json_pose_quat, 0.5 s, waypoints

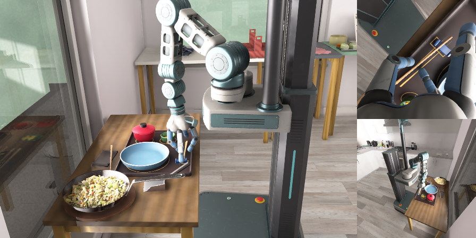R 258 55 28, -13 2 -99, 99 7 -13, 21, tips 0 -20 157, 120 0 142, 0 20 157, -117 0 145. Base. Camera 50 1271 693, 17 -90 -40, -99 -17 -4
{"arm": {"position": [0.258, 0.055, 0.028], "rotation": [0.055, -0.681, -0.729, 0.037], "gripper": 0.021, "thumb": [0.000, -0.020, 0.157], "index": [0.120, 0.000, 0.142], "middle": [0.000, 0.020, 0.157], "ring": [-0.117, 0.000, 0.145]}, "base": [0.000, 0.000, 0.000]}

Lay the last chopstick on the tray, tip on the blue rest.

{"arm": {"position": [0.267, 0.056, 0.065], "rotation": [0.050, -0.678, -0.732, 0.035], "index": [0.124, 0.000, 0.139], "middle": [0.000, 0.021, 0.157], "ring": [-0.124, 0.000, 0.139]}}
